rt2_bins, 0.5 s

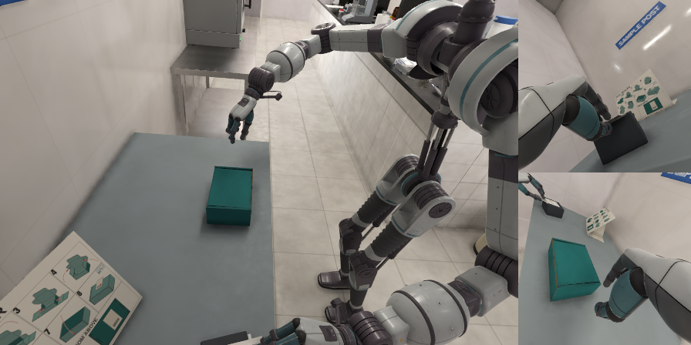R 639 -182 962, 12 12 -99, 65 74 17, 22, tips 22 28 153, 22 88 154, 8 54 92. L 555 560 865, 86 18 -47, -46 -9 -88, 5, tips 21 -44 154, 30 -69 155, 6 -71 155. Base. Camera 637 792 1575, -8 -77 -63, -100 4 8

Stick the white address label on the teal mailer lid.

0 128 128 128 128 128 128 207 128 128 128 128 128 128 128 128 128 128 128 128 128 128 128 255 129 121 126 128 134 126 128 131 127 128 128 128
